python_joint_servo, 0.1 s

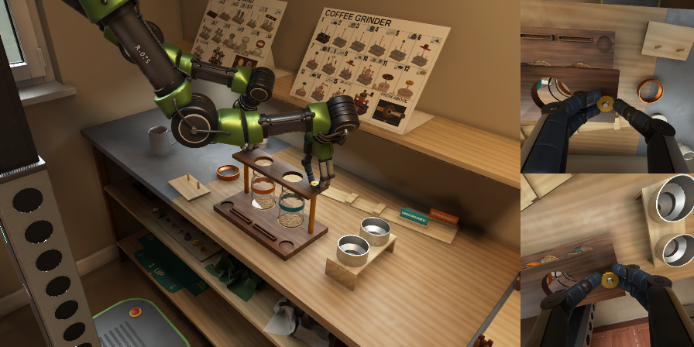R joints 36 21 74 38 -110 74, 514 -456 1020, 0 0 -100, -19 -98 0, 15, tips 0 -15 144, 12 14 146, -12 20 146. L joints -47 46 32 -28 -107 -47, 510 -167 1021, -1 1 -100, 4 100 0, 15, tips 0 16 144, 12 -16 146, -12 -16 146. Torso joints 844. Base. Camera -248 -1043 1623, 58 62 -52, 73 -68 0
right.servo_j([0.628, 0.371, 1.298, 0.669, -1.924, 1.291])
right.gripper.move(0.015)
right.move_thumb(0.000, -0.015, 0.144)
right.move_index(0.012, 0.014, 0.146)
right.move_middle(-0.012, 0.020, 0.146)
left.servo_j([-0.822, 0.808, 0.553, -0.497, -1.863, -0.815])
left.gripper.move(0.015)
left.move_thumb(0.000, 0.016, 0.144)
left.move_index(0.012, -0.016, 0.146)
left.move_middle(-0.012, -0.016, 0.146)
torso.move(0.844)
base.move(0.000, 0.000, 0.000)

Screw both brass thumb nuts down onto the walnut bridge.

right.servo_j([0.635, 0.356, 1.323, 0.684, -1.888, 1.357])
right.gripper.move(0.000)
right.move_thumb(0.000, -0.001, 0.139)
right.move_index(0.012, 0.006, 0.142)
right.move_middle(-0.012, 0.006, 0.142)
left.servo_j([-0.831, 0.783, 0.604, -0.535, -1.847, -0.898])
left.gripper.move(0.001)
left.move_thumb(0.000, -0.004, 0.135)
left.move_index(0.012, 0.001, 0.139)
left.move_middle(-0.012, 0.001, 0.139)
